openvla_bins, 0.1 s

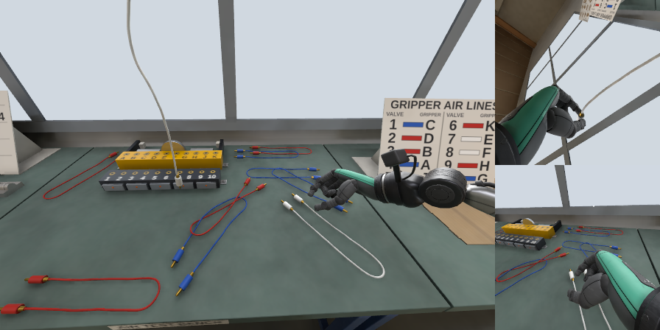R 173 87 448, -67 62 41, -5 -59 81, 17, tips 15 24 124, 15 70 125, 7 43 74, -10 41 66, -22 40 59. L -130 -391 126, -4 -69 72, -100 2 -4, 2, tips 15 -35 124, 16 -60 126, 7 -44 64, -10 -43 57, -22 -41 52. Base. Camera 425, 1 -81 -58

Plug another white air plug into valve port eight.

128 128 128 128 128 128 46 128 128 128 128 128 128 128 128 128 128 128 128 128 128 128 128 128 128 128 128 128 0 128 128 128 128 128 128 128 128 128 128 128 128 128 128 128 128 128 128
